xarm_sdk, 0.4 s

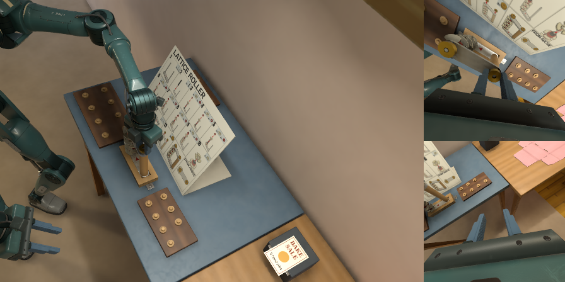R 540 -256 217, 61 35 -71, 50 -87 0, 39. L 586 106 176, 0 0 -100, 94 -33 0, 26. Base. Camera 904 -462 1131, -12 58 -81, 92 37 13
right.set_servo_cartesian([540.5, -256.0, 217.1, 180.0, -45.1, 29.9])
right.set_gripper_position(300)
left.set_servo_cartesian([586.3, 106.5, 175.8, 179.9, 0.0, 70.6])
left.set_gripper_position(202)
base.move(0.0, 0.0, 0.0)

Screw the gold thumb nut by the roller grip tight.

right.set_servo_cartesian([540.3, -255.9, 216.8, 180.0, -45.1, 29.9])
left.set_servo_cartesian([585.6, 106.5, 175.7, 179.9, 0.0, 16.0])
left.set_gripper_position(1)
